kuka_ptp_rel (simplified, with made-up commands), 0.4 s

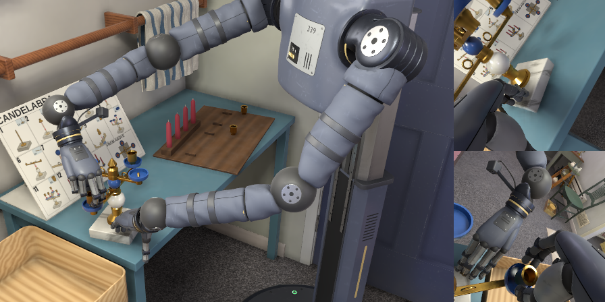R joints 66 14 -76 34 109 -75 -94, 616 -102 182, 0 0 -100, -24 97 0, 32, tips 15 23 125, 24 70 125, 6 71 126, -10 40 66, -21 39 60. L joints 31 1 -43 51 65 -47 -74, 526 -67 36, 12 -14 -98, -13 98 -16, 96, tips 15 12 123, 21 -106 124, 4 -107 125, -13 -107 122, -28 -104 102. Torso joints 847. Base. Camera 735 935 882, -36 -79 -49, -91 40 3

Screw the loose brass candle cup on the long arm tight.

R: PTP_REL {A1 0.65, A2 -1.41, A3 -0.10, A4 -2.91, A5 -0.24, A6 -1.43, A7 -2.29}
R: GRIP(6.6)
R: SET_thumb({thumb_x 0.3, thumb_y 8.8, thumb_z 0.1})
R: SET_index({index_x 0.0, index_y -6.1, index_z 0.1})
R: SET_middle({middle_x 0.0, middle_y -11.2, middle_z 0.1})
L: PTP_REL {A1 0.04, A2 -0.05, A3 0.00, A4 -0.10, A5 0.01, A6 0.01, A7 -0.03}
L: GRIP(95.9)
